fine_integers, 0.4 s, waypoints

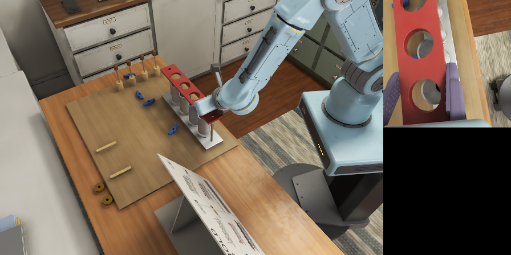R 545 -2 1008, 34 -64 -69, -88 -47 0, 56. Camera 640 693 1703, -4 -64 -76, -100 7 -2
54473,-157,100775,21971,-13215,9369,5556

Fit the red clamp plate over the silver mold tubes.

54505,-241,100608,21853,-13139,9503,4687
